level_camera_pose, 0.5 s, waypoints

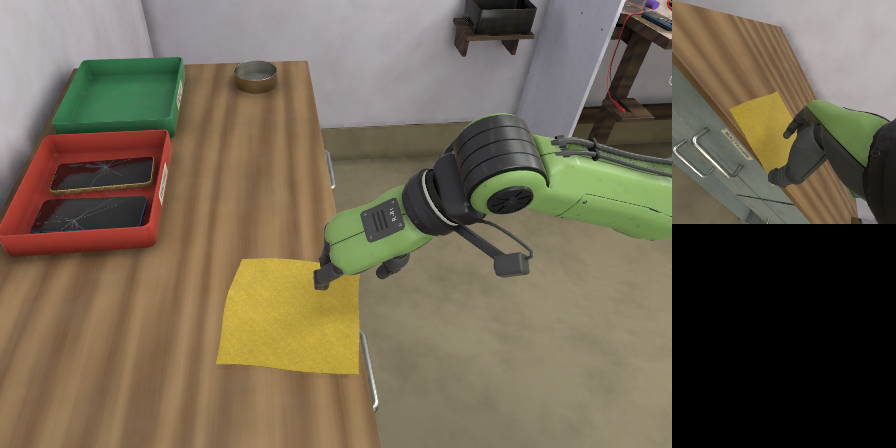R 32 454 395, -10 93 37, -97 0 -26, 37, tips 15 11 125, 15 83 126, 6 44 74, -10 40 66. Camera 507, 2 68 73, 100 -2 0
R508613349490593537403500474037t500500500i500500500m500500500r500500500

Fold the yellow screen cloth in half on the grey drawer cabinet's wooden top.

R511616347499596527401503488041t501497500i500503500
